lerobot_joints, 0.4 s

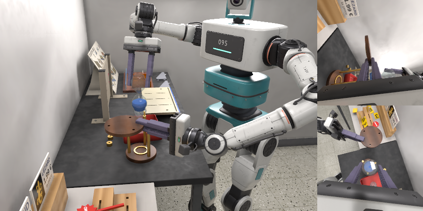R joints 102 28 -80 94 -88 87 30, 520 -51 312, 27 21 -94, 62 -79 0, 58. L joints 80 49 -110 86 -139 -37 128, 595 84 225, 45 -89 0, 0 0 100, 10. Torso joints 390. Base. Camera 977 748 645, -51 -75 -42, -83 56 0
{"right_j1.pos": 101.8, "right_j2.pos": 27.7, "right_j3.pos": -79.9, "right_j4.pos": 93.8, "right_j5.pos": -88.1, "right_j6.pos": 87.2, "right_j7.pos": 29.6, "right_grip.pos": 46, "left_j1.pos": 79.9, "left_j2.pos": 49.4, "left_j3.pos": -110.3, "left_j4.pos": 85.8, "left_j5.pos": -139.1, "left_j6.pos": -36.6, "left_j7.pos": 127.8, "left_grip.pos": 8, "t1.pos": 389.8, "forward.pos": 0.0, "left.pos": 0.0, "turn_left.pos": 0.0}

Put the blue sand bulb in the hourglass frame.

{"right_j1.pos": 100.2, "right_j2.pos": 28.2, "right_j3.pos": -80.7, "right_j4.pos": 95.2, "right_j5.pos": -89.4, "right_j6.pos": 85.7, "right_j7.pos": 29.8, "right_grip.pos": 42, "left_j1.pos": 79.8, "left_j2.pos": 49.4, "left_j3.pos": -110.2, "left_j4.pos": 85.8, "left_j5.pos": -139.1, "left_j6.pos": -36.7, "left_j7.pos": 127.6, "left_grip.pos": 1, "t1.pos": 389.9, "forward.pos": 0.0, "left.pos": 0.0, "turn_left.pos": 0.0}
